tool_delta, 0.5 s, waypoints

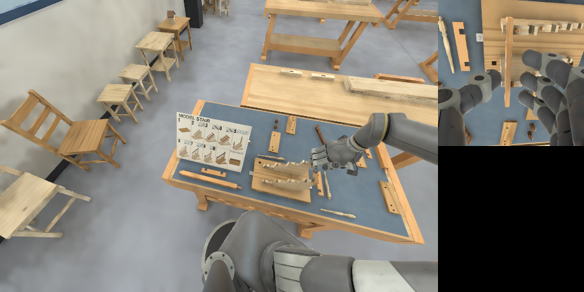R 464 623 294, -10 99 2, -97 -10 24, 23, tips 0 -25 176, 30 22 178, 0 22 178, -30 22 178. Base. Camera 869, 0 84 54, 100 0 0

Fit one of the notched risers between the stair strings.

R497496540501500499499t500500500i500500500m500500500r500499500 B500500500
